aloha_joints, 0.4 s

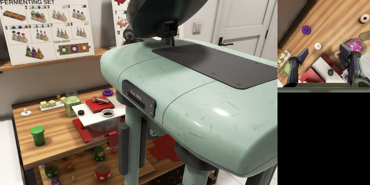R joints 84 106 -56 120 -76 100 90, 623 -136 208, 33 -9 -94, -71 -68 -18, 91. Torso joints 616. Base. Camera -333 392 632, 76 -48 -44, -52 -85 3
[1.458, 1.844, -0.974, 2.095, -1.321, 1.738, 1.576, 0.76, 0.616, 0.000, 0.000, 0.000]

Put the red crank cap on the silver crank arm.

[1.457, 1.845, -0.974, 2.095, -1.321, 1.739, 1.577, 0.76, 0.616, 0.025, -0.069, 0.001]
